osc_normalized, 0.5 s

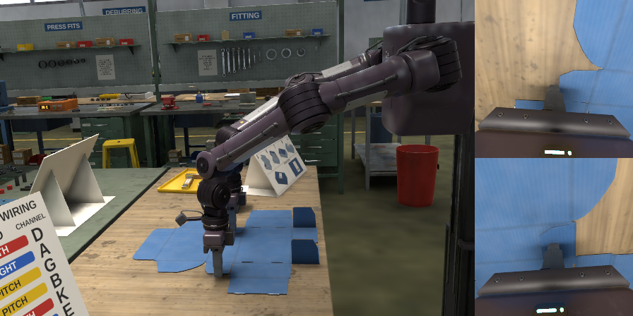R 582 -79 22, 0 0 -100, 1 -100 0, 0. L 578 216 16, 0 1 -100, 1 -100 -1, 0. Base. Camera 349 1326 575, 14 -96 -23, -99 -14 -5

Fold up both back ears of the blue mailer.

[0.006, 0.003, -0.003, 0.000, 0.000, 0.000, 1.00, 0.001, -0.099, 0.247, 0.000, 0.000, 0.000, 1.00, 0.000, 0.000, 0.000]
